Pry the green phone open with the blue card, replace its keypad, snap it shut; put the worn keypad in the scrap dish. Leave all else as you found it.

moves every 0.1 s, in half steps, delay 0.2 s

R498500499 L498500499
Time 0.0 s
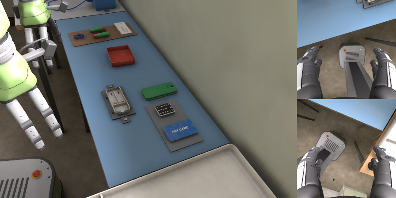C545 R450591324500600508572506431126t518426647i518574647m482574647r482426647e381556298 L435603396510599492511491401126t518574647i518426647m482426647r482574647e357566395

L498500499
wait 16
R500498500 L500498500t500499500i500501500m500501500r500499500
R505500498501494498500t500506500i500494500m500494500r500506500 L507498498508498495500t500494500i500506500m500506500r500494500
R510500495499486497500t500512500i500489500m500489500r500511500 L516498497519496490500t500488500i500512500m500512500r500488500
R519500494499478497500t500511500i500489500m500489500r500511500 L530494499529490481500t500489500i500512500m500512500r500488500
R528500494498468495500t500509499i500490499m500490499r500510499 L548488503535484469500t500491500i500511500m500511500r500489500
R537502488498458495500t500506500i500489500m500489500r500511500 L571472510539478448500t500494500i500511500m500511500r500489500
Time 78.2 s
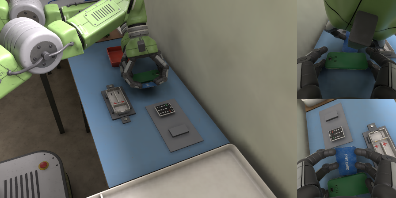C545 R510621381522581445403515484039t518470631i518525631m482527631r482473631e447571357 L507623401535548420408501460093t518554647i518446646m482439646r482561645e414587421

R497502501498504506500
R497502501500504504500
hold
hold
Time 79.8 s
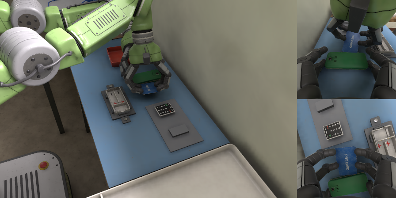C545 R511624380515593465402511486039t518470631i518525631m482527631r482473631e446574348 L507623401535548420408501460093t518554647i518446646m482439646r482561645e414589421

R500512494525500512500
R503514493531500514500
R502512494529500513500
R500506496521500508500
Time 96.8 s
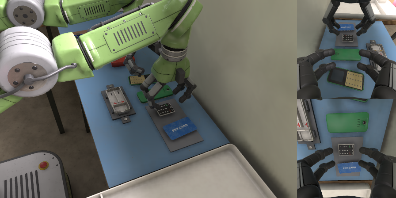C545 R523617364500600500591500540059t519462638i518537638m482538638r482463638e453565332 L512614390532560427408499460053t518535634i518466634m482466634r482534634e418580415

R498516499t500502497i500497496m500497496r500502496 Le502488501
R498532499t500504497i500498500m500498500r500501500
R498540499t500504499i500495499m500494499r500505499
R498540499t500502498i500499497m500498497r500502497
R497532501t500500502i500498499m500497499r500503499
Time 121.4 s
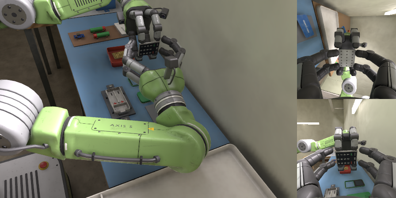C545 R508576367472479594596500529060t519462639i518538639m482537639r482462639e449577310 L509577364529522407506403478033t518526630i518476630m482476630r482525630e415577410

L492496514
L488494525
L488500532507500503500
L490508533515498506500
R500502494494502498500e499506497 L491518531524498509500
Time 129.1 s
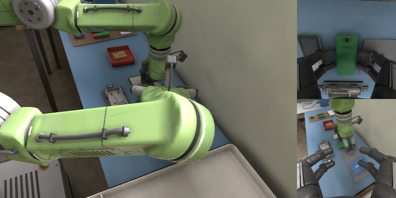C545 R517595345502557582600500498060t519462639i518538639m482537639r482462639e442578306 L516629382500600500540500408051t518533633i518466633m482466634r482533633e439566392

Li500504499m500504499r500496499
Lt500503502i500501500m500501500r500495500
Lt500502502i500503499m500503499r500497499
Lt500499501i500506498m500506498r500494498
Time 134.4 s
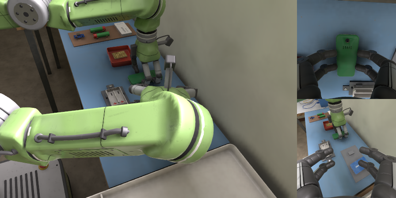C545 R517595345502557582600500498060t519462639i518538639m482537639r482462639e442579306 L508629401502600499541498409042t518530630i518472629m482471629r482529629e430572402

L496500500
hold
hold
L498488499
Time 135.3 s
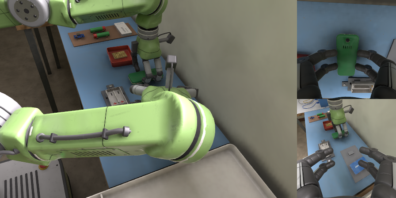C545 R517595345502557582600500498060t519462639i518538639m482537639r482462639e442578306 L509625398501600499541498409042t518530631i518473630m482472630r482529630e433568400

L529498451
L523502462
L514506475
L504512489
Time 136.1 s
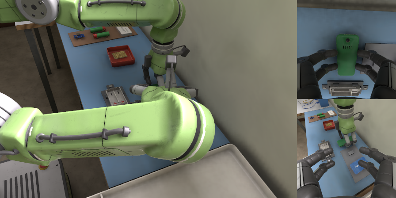C545 R517595345502557582600500498060t519462639i518538639m482537639r482462639e442578306 L518628385500600499541499409042t518530631i518473630m482472630r482529631e441564394

hold
Lt500499500i500503499m500503499r500496499
Lt500499500i500501500m500501500r500499500
Lt500501500i500499500m500499500r500501500
Lt500502500i500498500m500498500r500502500
Lt500503500i500497500m500497500r500503500
Lt500504502i500496501m500496501r500504502
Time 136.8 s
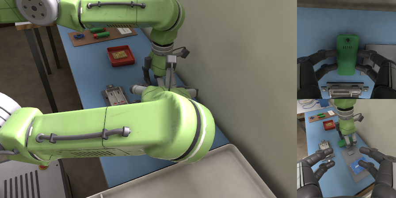C545 R517595345502557582600500498060t519462639i518538639m482537639r482462639e442578306 L518628385501600499541498409043t518531631i518472630m482472630r482529630e441564394

Lt500504504i500493506m500493506r500507507
Lr500505506
Lt500501502r500502503
Lt500499500
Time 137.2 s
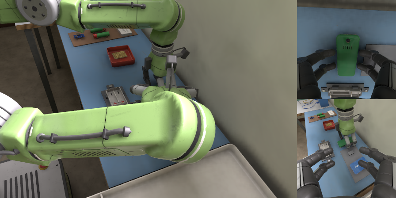C545 R517595345502557582600500498060t519462639i518538639m482537639r482462639e442578306 L518629385501600499541499409056t518536635i518464635m482464635r482537636e441564394

Lt500499500
hold
Lt500501501
hold
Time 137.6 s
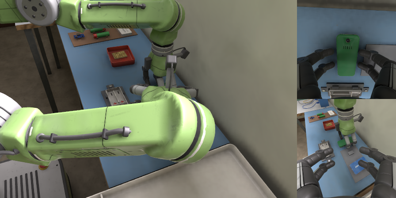C545 R517595345502557582600500498060t519462639i518538639m482537639r482462639e442578306 L518628385501600499541499409056t518536636i518464636m482464636r482536636e441564394

hold
L497496501
L497494501e502506501
Re504504500 L496494500e502512501
Re504500500 L496496500e502512501
L497494501e502506501
Re503500499 L497494501e504506501
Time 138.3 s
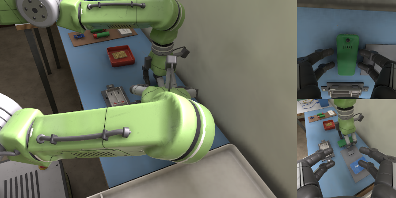C545 R517595345502557582600500498060t519462639i518538639m482537639r482462639e442579306 L518628385501600499541499409056t518536636i518464636m482464636r482536636e440566394

L497494501e502504501
L497484501e502498501
L496470500e500488500
L490452505503500493500e485500501
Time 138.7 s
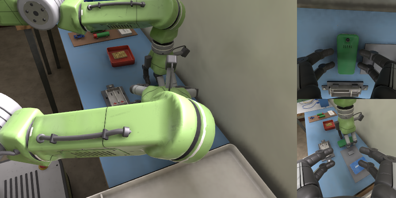C545 R517595345502557582600500498060t519462639i518538639m482537639r482462639e442579306 L518627385501600499541499409056t518536636i518464636m482464636r482536636e441567394

Re502500501 L477440510510500478500e448520497
L461440513517500466500
L453444516521500457500
L452454520521500457500
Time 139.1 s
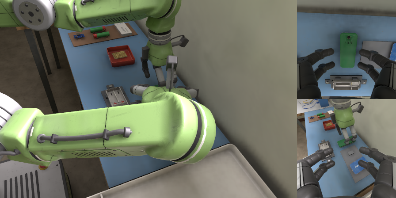C545 R517595345502557582600500498060t519462639i518538639m482537639r482462639e442579306 L516616386512599504541498409056t518536636i518464636m482464636r482536636e430571393

L456458520522500459500
L463464518520500465500
L469472514515500471500
L477480509512500481500
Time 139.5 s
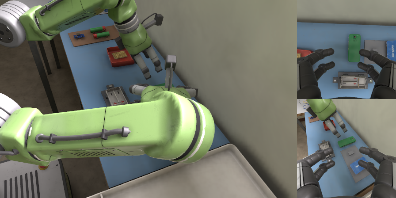C545 R517595345502557582600500498060t519462639i518538639m482537639r482462639e442579306 L506605391545587519540499408056t518536636i518464636m482464636r482536636e411585393

L488490504505500491500
hold
hold
hold
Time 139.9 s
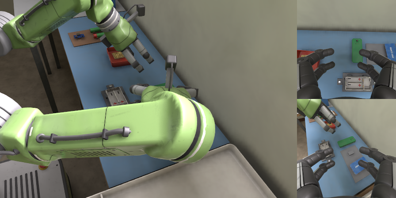C545 R517595345502557582600500498060t519462639i518538639m482537639r482462639e442579306 L504602392552582523540500408056t518536636i518464636m482464636r482536636e406589393

hold
hold
hold
hold
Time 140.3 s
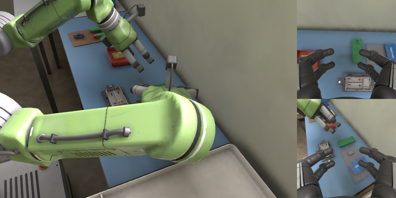C545 R517595345502557582600500498060t519462639i518538639m482537639r482462639e442579306 L504602392552582523540500408056t518536636i518464636m482464636r482536636e406589393

hold
hold
hold
hold
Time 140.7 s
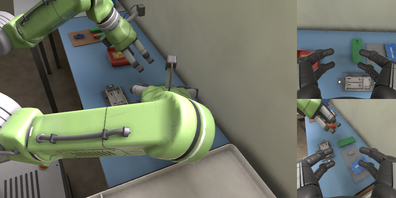C545 R517595345502557582600500498060t519462639i518538639m482537639r482462639e442579306 L504602392552582523540500408056t518536636i518464636m482464636r482536636e406589393

hold
hold
hold
hold
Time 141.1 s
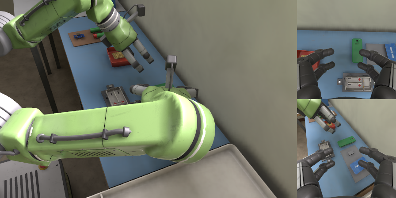C545 R517595345502557582600500498060t519462639i518538639m482537639r482462639e442579306 L504602392552582523540500408056t518536636i518464636m482464636r482536636e406589393

done
